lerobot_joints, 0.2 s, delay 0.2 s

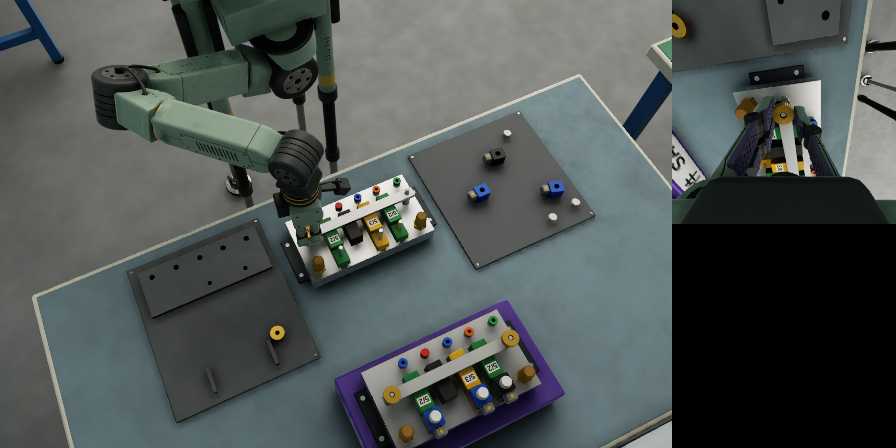R joints 83 112 -68 119 -60 97 -40, 582 -107 96, 0 0 -100, -99 14 0, 25. Torso joints 573. Base. Camera 1079 -246 1149, -41 17 -90, 41 91 -2
{"j1.pos": 83.3, "j2.pos": 112.2, "j3.pos": -68.2, "j4.pos": 119.3, "j5.pos": -60.1, "j6.pos": 96.6, "j7.pos": -39.5, "grip.pos": 21, "t1.pos": 572.7, "forward.pos": 0.0, "left.pos": 0.0, "turn_left.pos": 0.0}

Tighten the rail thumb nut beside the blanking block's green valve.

{"j1.pos": 83.4, "j2.pos": 113.1, "j3.pos": -68.5, "j4.pos": 119.4, "j5.pos": -59.6, "j6.pos": 95.8, "j7.pos": 15.8, "grip.pos": 0, "t1.pos": 572.0, "forward.pos": -0.1, "left.pos": 0.0, "turn_left.pos": 0.0}
